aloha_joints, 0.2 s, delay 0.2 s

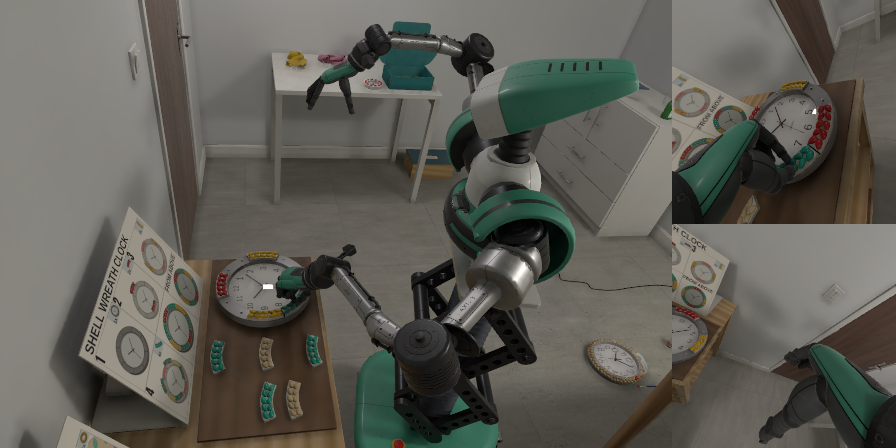R joints 3 115 22 117 101 -66 37, 441 -309 410, 0 0 -100, 100 0 0, 96, tips 15 -12 123, 21 106 124, 4 106 125, -13 107 122, -28 104 102. L joints 69 55 -92 114 41 -45 45, 461 106 62, 2 -2 -100, -86 51 -3, 0, tips 15 -36 124, 16 -54 125, 6 -43 73, -10 -40 65, -21 -39 59. Torso joints 316. Base. Camera 369 909 955, 1 -79 -62, -99 -9 10
[1.209, 0.955, -1.598, 1.989, 0.724, -0.794, 0.788, 0.00, 0.015, -0.036, 0.124, 0.016, -0.054, 0.125, 0.006, -0.043, 0.073, -0.010, -0.040, 0.065, -0.021, -0.039, 0.059, 0.058, 2.002, 0.385, 2.036, 1.761, -1.157, 0.641, 1.00, 0.015, -0.012, 0.123, 0.021, 0.106, 0.124, 0.004, 0.106, 0.125, -0.013, 0.107, 0.122, -0.028, 0.104, 0.102, 0.316, 0.000, 0.000, 0.000]

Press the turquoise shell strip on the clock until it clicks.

[1.182, 0.938, -1.608, 1.956, 0.702, -0.773, 0.791, 0.00, 0.015, -0.041, 0.122, 0.017, -0.050, 0.124, 0.006, -0.044, 0.068, -0.010, -0.041, 0.060, -0.022, -0.040, 0.055, 0.044, 2.012, 0.391, 2.027, 1.766, -1.150, 0.638, 1.00, 0.015, -0.012, 0.123, 0.021, 0.106, 0.124, 0.004, 0.106, 0.125, -0.013, 0.107, 0.122, -0.028, 0.104, 0.102, 0.316, 0.000, 0.000, 0.000]
